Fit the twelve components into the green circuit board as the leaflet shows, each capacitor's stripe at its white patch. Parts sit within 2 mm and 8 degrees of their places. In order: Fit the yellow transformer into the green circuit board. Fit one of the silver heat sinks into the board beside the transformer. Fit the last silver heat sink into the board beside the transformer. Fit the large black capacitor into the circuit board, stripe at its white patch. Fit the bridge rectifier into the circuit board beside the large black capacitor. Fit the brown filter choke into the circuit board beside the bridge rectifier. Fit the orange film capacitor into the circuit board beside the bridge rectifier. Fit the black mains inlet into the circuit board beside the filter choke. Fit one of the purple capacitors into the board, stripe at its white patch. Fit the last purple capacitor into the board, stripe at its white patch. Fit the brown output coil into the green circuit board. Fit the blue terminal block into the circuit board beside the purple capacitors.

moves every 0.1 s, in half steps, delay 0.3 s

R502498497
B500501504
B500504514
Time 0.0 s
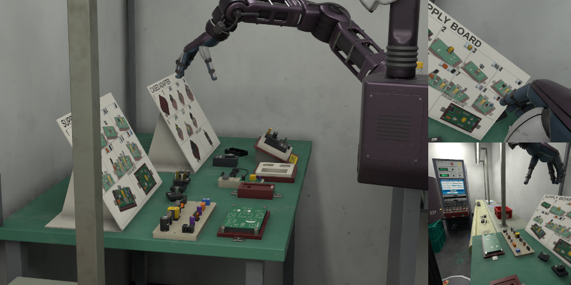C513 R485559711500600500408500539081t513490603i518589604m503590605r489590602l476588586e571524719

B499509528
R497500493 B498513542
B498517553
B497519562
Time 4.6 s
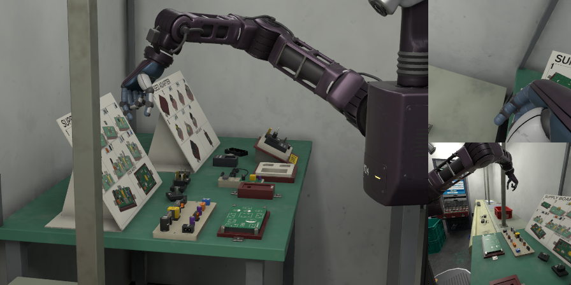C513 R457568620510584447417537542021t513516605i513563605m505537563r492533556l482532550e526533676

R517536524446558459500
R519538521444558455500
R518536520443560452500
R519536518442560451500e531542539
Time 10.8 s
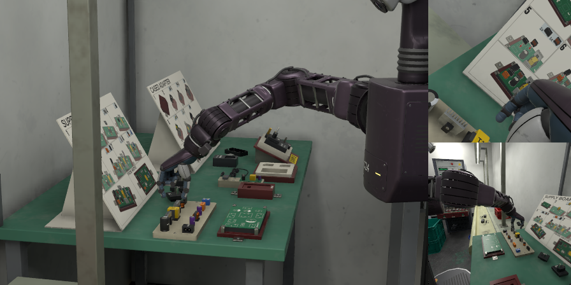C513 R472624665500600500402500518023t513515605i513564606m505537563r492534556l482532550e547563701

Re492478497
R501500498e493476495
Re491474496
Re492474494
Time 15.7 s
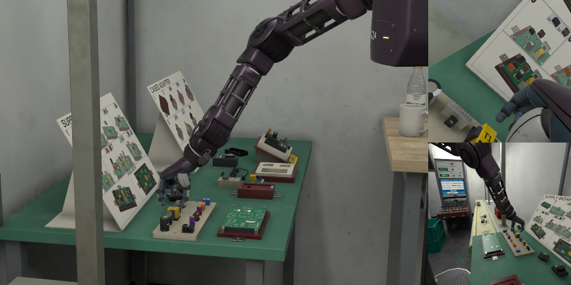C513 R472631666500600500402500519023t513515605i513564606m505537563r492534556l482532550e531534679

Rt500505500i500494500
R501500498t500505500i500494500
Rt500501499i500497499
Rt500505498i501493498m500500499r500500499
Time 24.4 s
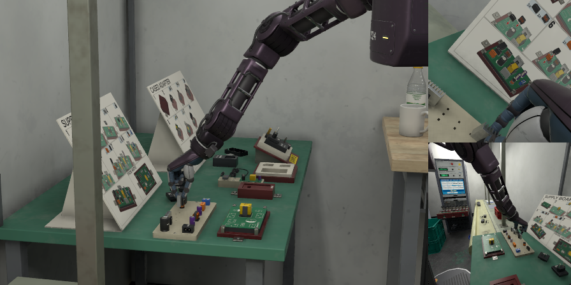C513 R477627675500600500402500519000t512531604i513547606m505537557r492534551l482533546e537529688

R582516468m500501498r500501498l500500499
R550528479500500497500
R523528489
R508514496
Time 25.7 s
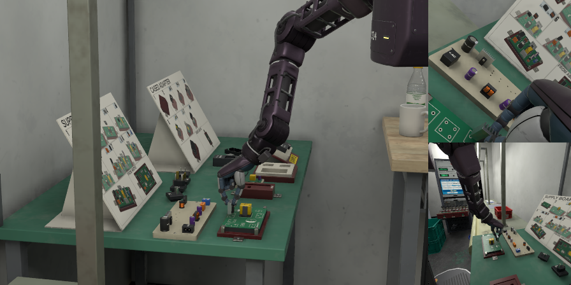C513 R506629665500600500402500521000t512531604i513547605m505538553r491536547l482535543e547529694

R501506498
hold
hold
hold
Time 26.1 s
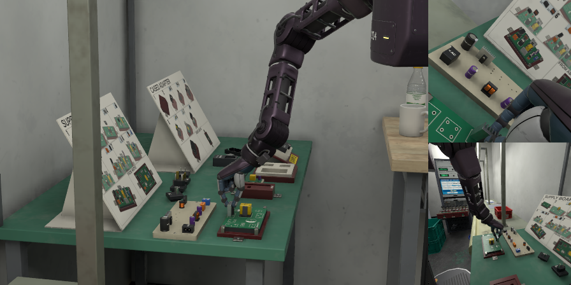C513 R506630665501600500403501522000t512531604i513547605m505538553r491536547l482535543e546530693

R501500498
R501502498t501509497i501491497
R500502500t500503499i500497499
R498500499t500499500i500501500
Rt500497500i500503500
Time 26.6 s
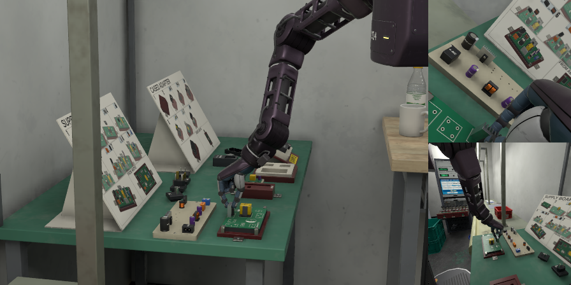C513 R506631665501600500403501522000t512531604i513547605m505538553r491536547l482535543e546531693

Rt500496500i499504500
hold
hold
Ri500501500m500500501r500500501l500499501
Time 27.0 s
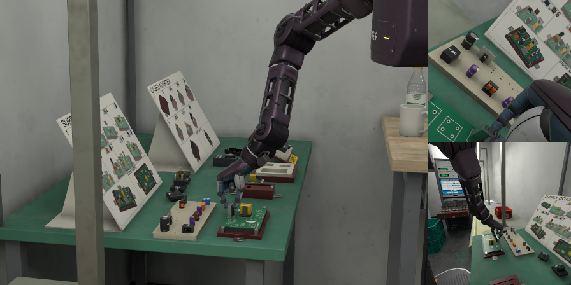C513 R506631665501600500403501522004t512528604i513550605m505538553r491536547l482535543e546531693

Rm500501503r500498503l501498502
Rm500500504r500499505l500499504
Rm500499507r500499503l500499503
Rr500500502
Rm500500503r500500502l500500501
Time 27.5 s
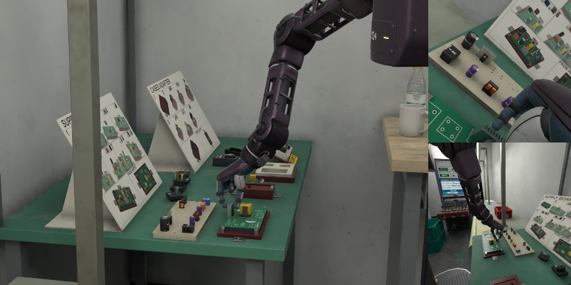C513 R506631665501600500403501522007t512526604i513553606m506538555r491534550l482533545e546531693

Rm500500502l501500501
R498492499r500500502l501500501
R492476497r500500502l500500501
R470470491m500500501l500500501
R440476481500498500500r500500502l500500501
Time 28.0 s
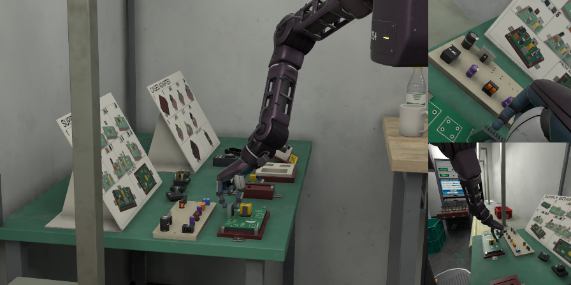C513 R506631665501600500403501522006t512526604i513553606m506537561r491534553l482533547e546530693

R407486473500496500500t501498500i500502500l500500501e450500470
R382492469l500500501e435506453
R376498468502498501500t500498500e434510445
R387502469502498501500l501500501e441514441
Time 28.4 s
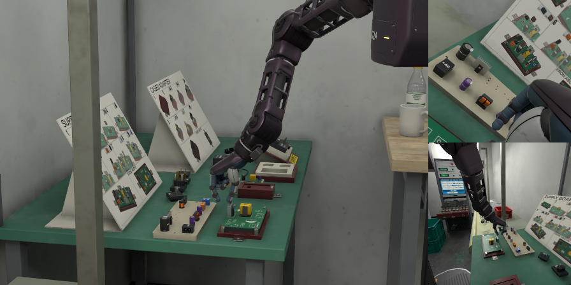C513 R498626663501600500402501522006t512526604i513553606m506537562r492534555l482533549e541529691

R416508477500498503500e455516446
R449518486
R479520492
R493512495
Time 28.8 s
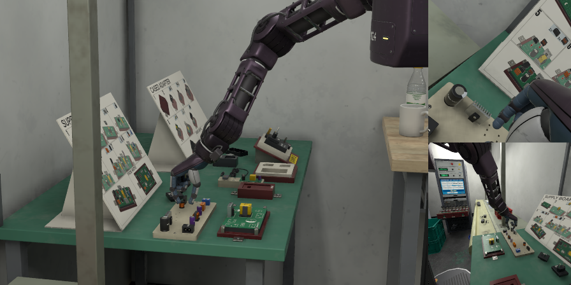C513 R474626656501600500402501520009t513524604i513554606m506537562r492534555l482533550e529531679

hold
hold
hold
R503504500500498500500
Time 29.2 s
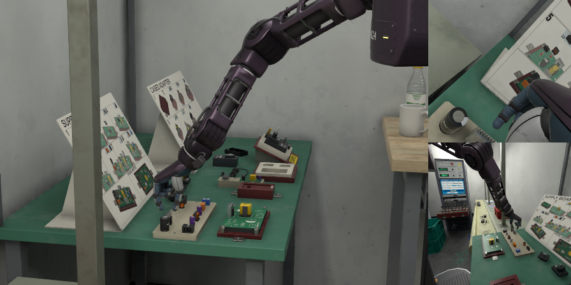C513 R469629655500600500402500520009t513524604i513554606m506537562r492534556l482533550e528534675

R503508500
R501514498
R501516498t500505500i500494500
R502512497
R502506497i500494500
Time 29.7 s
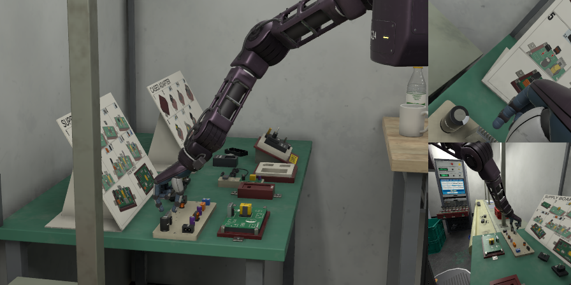C513 R469631655500600500402500519009t513524604i513554606m506537562r492534556l482533550e528535674

R501502498t500504500i501494500
Rt500504500i501494499
Rt500501500i501497499
Rt500505498i501493497m500499499r500500499
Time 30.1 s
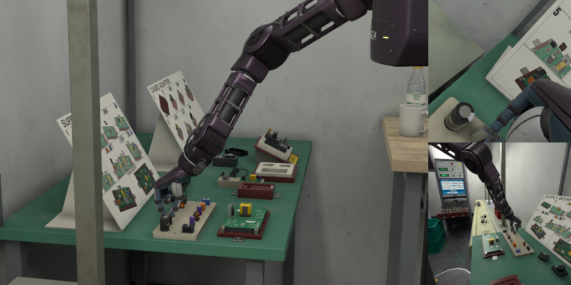C513 R469633655500600500402500519002t513528604i513549606m506537562r492534556l482533550e528537673

Rt501510496i502489496m500500497r500500497l500500498
Rt501512495i502488495
Rt501512496m500500497
R501490498m500500497r500500498l501500498
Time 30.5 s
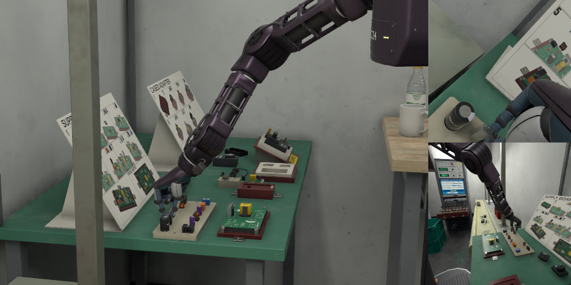C513 R469633655500600500402500519000t513528605i514546605m506537562r492534555l482533550e528537673

R501474498r500500498
R508454499503492500500m500500497r500500498l501500498
R517440500506476499500
R530444502508454499500m500500498r500500498l500500498
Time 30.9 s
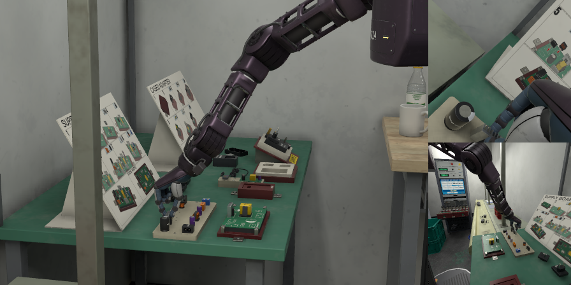C513 R469632655500600500402500519000t513529604i514546605m506537558r492534552l483533547e528535675

R544458504513432499500t502511497m500500498r500500498e521450550
R554474504514420500500e523456543
R555482505513416502500
R557488506510414503500t502512496m500501498r500501499l500501499
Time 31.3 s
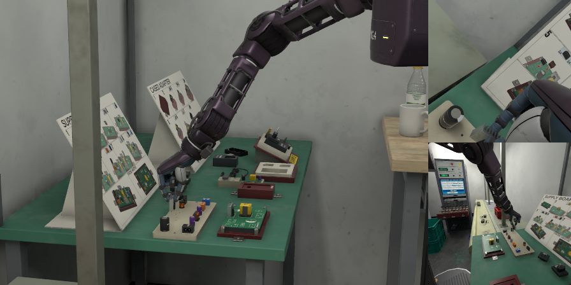C513 R472622656500600504400500502000t512529604i514546605m506537555r492534550l483533545e530528682

R559492507508412503500
R559494507507412505500
R559496507505412503500
R557496509503412502500r500501499l500501499
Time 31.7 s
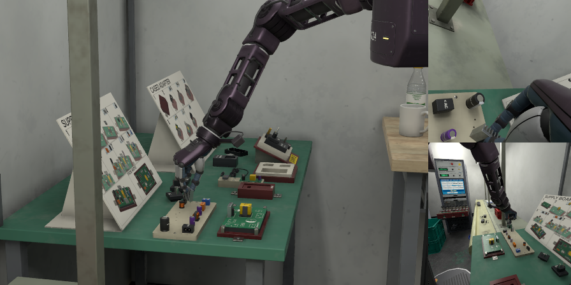C513 R484618657492599512419500441000t513529604i514546605m506538553r492534549l482534544e538520692

R557498509503412500500
R556498511501412498500
R555500510502412497500
R555502510501414496500
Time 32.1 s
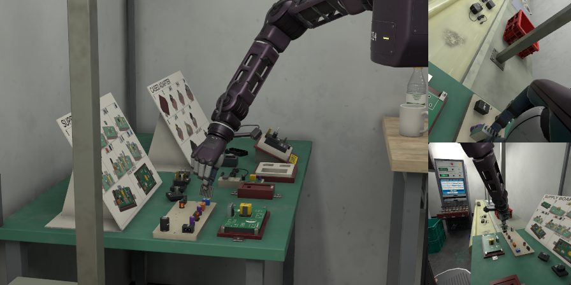C513 R494617659484598508461501408000t513529604i514546605m506538552r492535548l482534543e543521696

R556502508502414494500
R554504507506414492500
R551506507509412491500
R551508507510412490500
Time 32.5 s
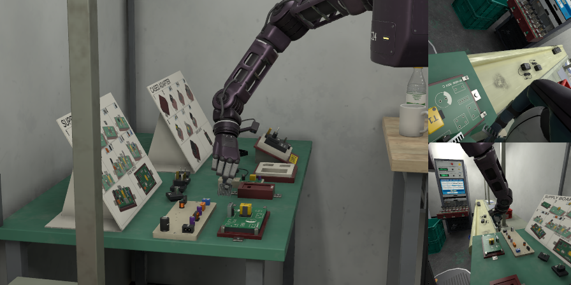C513 R506617661483598497529502404000t513529604i514546605m506538552r492535547l482535543e543521695

R551512507511414491500
R548520505513420492500e464506472
R544532504513432492500e464512467
R529538504511452495500e473524469
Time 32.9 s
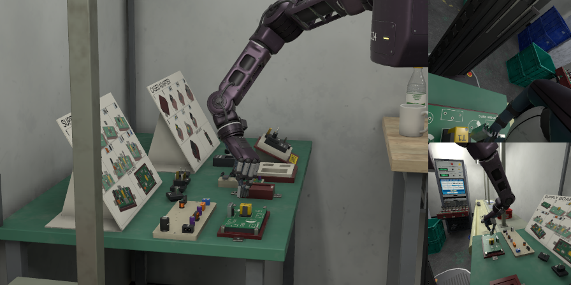C513 R516618663490599494574503433000t513529604i514546605m506538552r492535547l482535543e539522693

R517542500507474497500
R506532499
R501516498
R501504498
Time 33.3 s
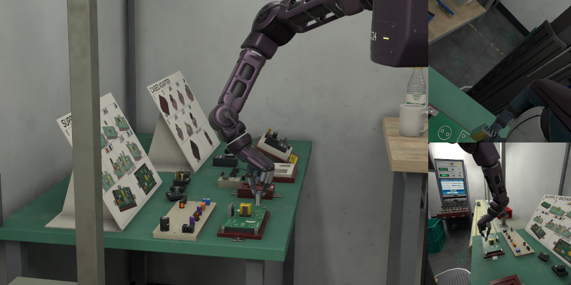C513 R524624664496600498597503475000t513529604i514546605m506538552r492535547l482535543e533524687

hold
hold
R502500497499502502500
R502502497499506502500
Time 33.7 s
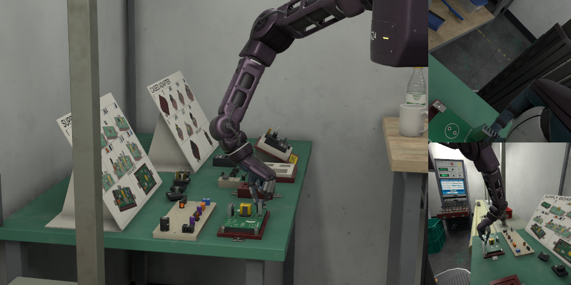C513 R525629665497600499598503478000t513529604i514546605m506538552r492535547l482535543e532528684

R504502498499506502500
Rt503512496i501490496r499501499
R502502497
R501504498
R501504498
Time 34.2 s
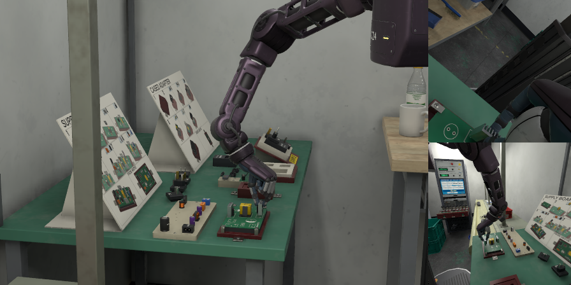C513 R525629664496600499597504475000t513529604i514546605m506538552r492535547l482535543e533528685

R501504498
hold
hold
R502504501
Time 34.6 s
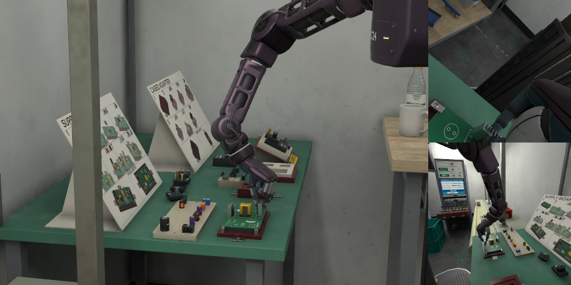C513 R525630664495600499597504475000t514530604i514546605m506538552r491536547l482535543e533528685

hold
hold
R502496501
R502490501
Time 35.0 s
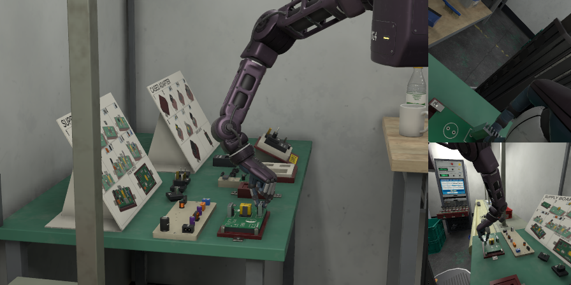C513 R525630664495600499597504475000t513530604i514546605m506538552r491536547l482535543e533528684

hold
R502494497
hold
hold
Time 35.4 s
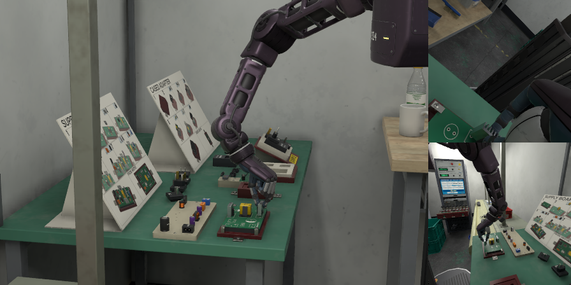C513 R525629665495600499597504475000t514530604i514546605m506538552r491536547l482535543e533528685

hold
R498502499500486500500
R498502499501476498500
R500502497501480498500
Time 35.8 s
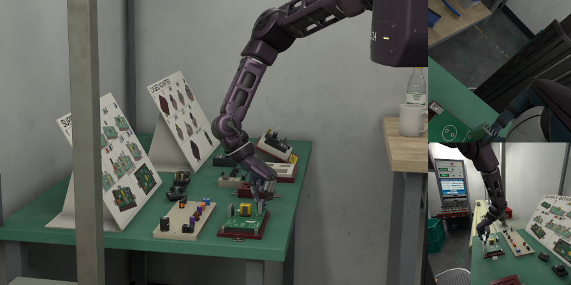C513 R526628664495600499597504475000t514530604i514546605m506538552r491536547l482535543e533527685

R500502497
R501502498
R501502498t500512496i502489496
R501504498
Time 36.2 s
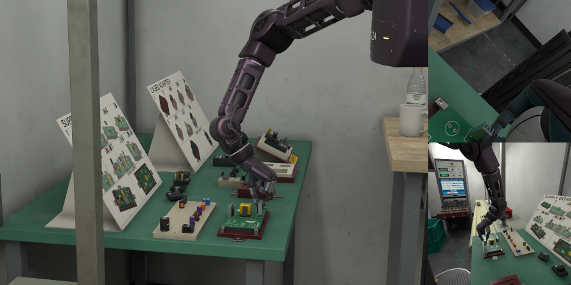C513 R525629664496600498599503487000t514530604i514546605m506538552r491536547l482535543e531528683

R501506498
hold
hold
hold
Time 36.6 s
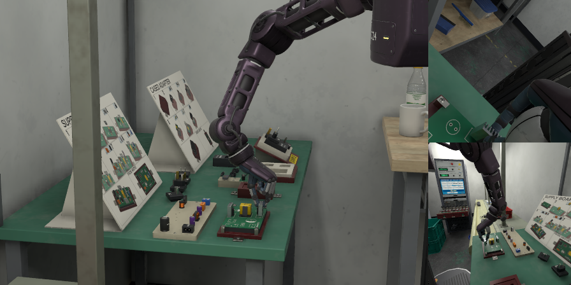C513 R525630664497600498599503487000t513530604i514547605m506538552r491536547l482535543e531529683

R501500498
R501502498t501509497i502491497
Rt500503499i500497499
Rt500499500i500501500
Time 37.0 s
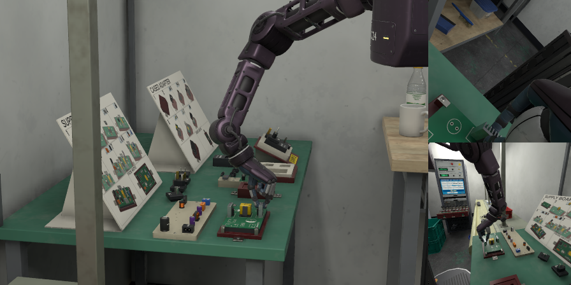C513 R525630664496600498599503487000t513530604i514547605m506538552r491536547l482535543e531529683

Rt500497500i499503500
Rt500496500i500503500
hold
Rt500499500i500503500m500500502r500500501l500500501
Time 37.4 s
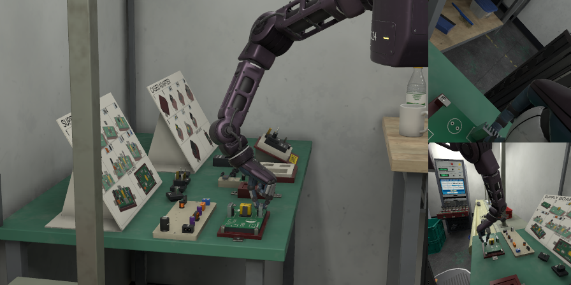C513 R525631664496600498599503487001t513529604i513548606m506538552r491536547l482535543e531529682

Rm500497504r501497503l501498502
Ri499502500m500499504r500498505l500498504
Rm500499506r500499503l500499503
Rr500500502l500500502
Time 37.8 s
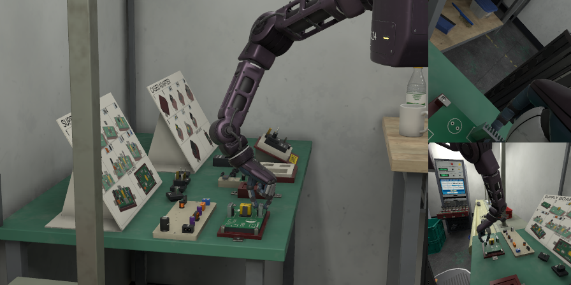C513 R525631664496600498599503487006t513526604i513551606m506538553r491536547l482535543e531529682

Rm499500504r500501503l500501503
hold
Rm500500502r500500503l500500501
R500492497500502500500l500500501
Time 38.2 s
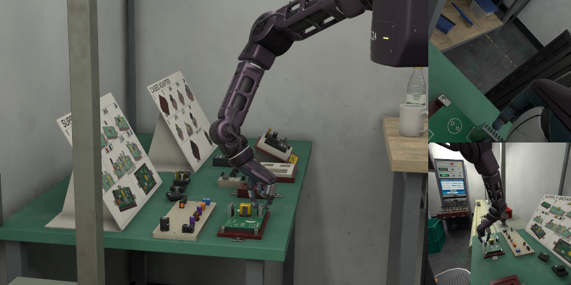C513 R525631664496600498599503487006t513526604i513553606m506536560r492534551l482533547e531529682

R498478496499506502500
R489472495496522502500r500500501
R479476492492542501500l501499501
R468482490490562503500t499491501i500509500
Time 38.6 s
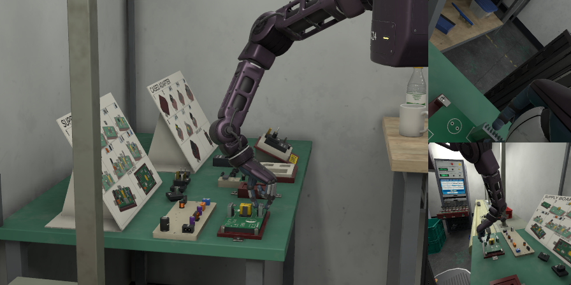C513 R525630664496600498599503486006t513526604i513553606m506536562r492534555l481534549e532528684

R459488485489578505500
R456492483490586507500
R456494483490588507500t500497500
R456494483493590507500
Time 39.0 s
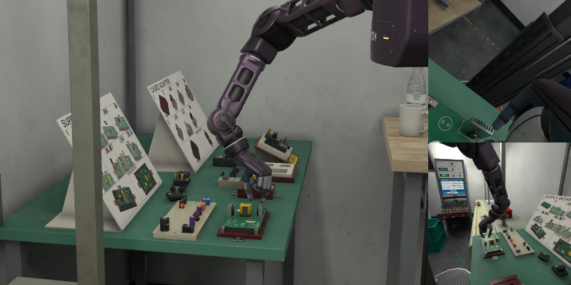C513 R521625663494600495592503461008t513525604i513555606m506536562r492534556l482533550e534526687

R456496483495590507500
R454496482497590508500
R454498479498590506500
R454498479498590506500
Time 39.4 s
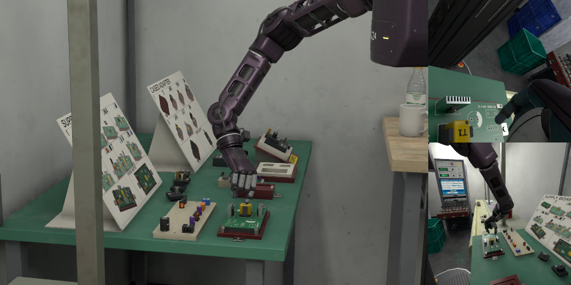C513 R511624659487599495552502415019t512518605i513562606m506536562r492534556l482533550e540527691

R454498479499590504500
R452498481500588503500
R454498479499588502500
R452498478497590500500
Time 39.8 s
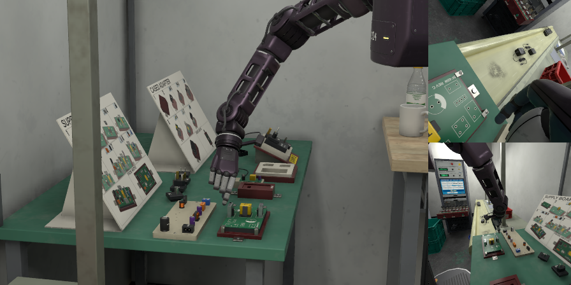C513 R500624656483598505483502401019t512517605i513562606m506536562r492534556l482533550e544526694

R451498480496590499500e476514478
R451500480497590498500
R454502482497588498500
R452500481493590500500
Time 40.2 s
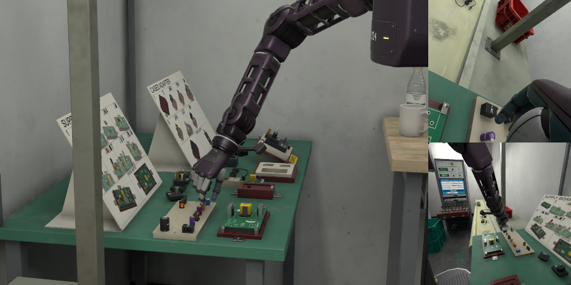C513 R492624653488598512434501425019t512517605i513562606m506536562r492534556l482533550e540526692

R451502482492590501500
R453502483492590501500e468534448
R454504482490588503500e466534441
R454504482489584505500e470534439
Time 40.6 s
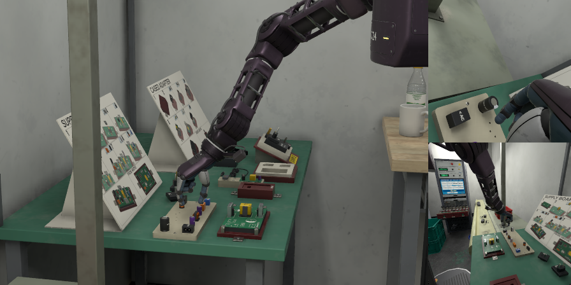C513 R481624649499599512401500486019t512517605i513562606m506536562r492534556l482533550e534533683

R462508485490576507500e477534439
R472512487493558507500
R483520490497536505500
R492518494498520503500
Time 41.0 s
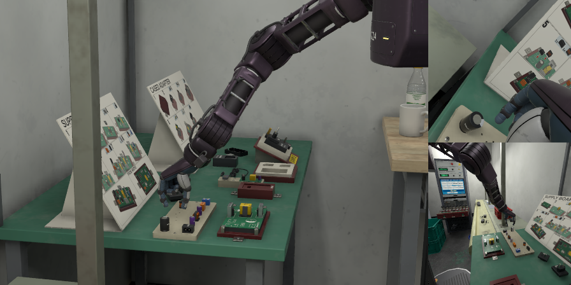C513 R472625646503600505408500539019t512517605i513562606m506536562r492534556l482533550e529538674

R497510498
hold
hold
hold
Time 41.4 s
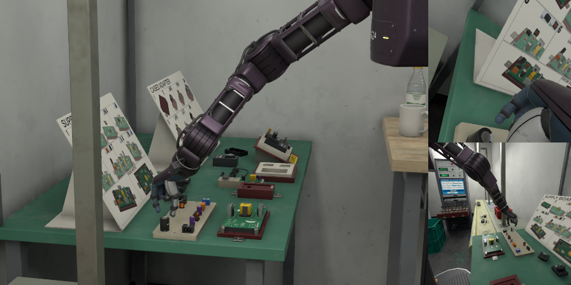C513 R468629645500600500425500566019t512517605i513562606m506536562r492534556l482533550e527544665

R501504498
R501510498
R501518498
R502520497t500507500i500494500
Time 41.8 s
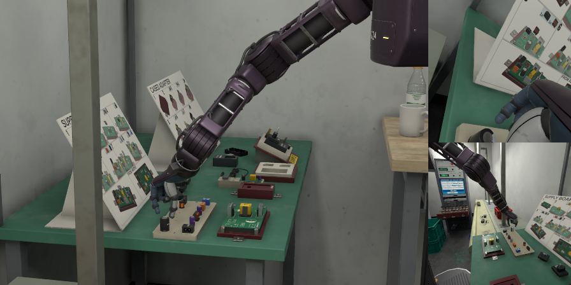C513 R468629645500600500424500566019t512517605i513562606m506536562r492534556l482533550e527544664

R502514497
R501508498t500507500i500493500
Rt500505500i500493500
Rt500501500i500495500
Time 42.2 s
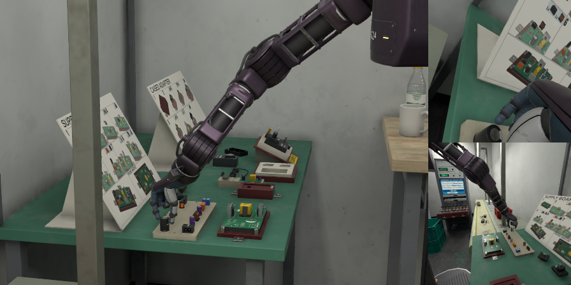C513 R468633644500600500424500565012t512522605i513558606m506536562r492534556l482533550e527546662

Rt501505498i501494498
Rt501510497i502490497m500500498r500500498l500500498
Rt501514496i502488496m500500497
Rr500500497l501500498
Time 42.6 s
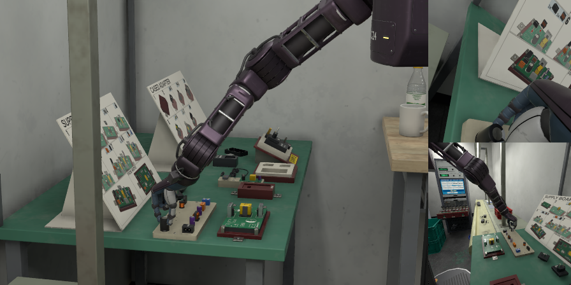C513 R468633644500600500424500565009t512523605i512555606m506536562r492534556l482533550e527546661

Rt501514496i501488496m500500497l501500498
R503490500500498500500m500500497r500500498
R504474501500496500500r500500498l500500498
R512464501500482500500m500500497r500500498l500500498
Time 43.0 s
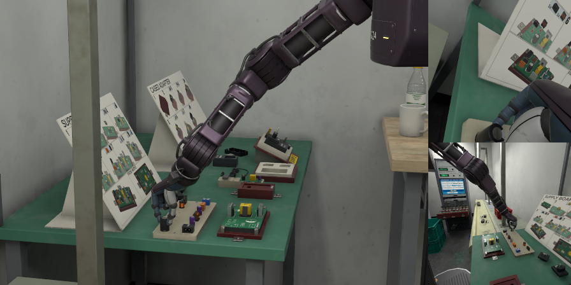C513 R468633644500600500424500565008t512525605i513554606m506536559r492534553l483533548e527546661

R525468503500460500500
R537476507500436500500i502487496m500500497r500500498l500500498e522460572
R547484509500420500500e528456574
R552490510500412500500
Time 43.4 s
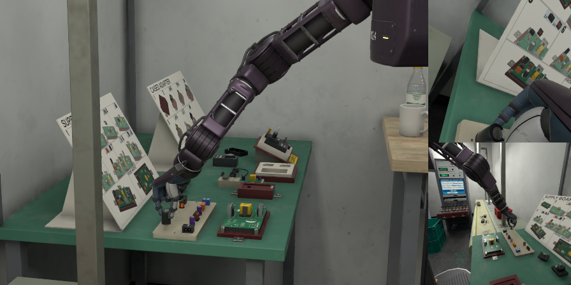C513 R469629645500600500419500558008t513525605i513554606m506536556r492534551l482533546e528544666

R553492508500410500500m500501499r500501498l500501499
R553494508500408500500
R553496508498408499500
R553498508498408499500
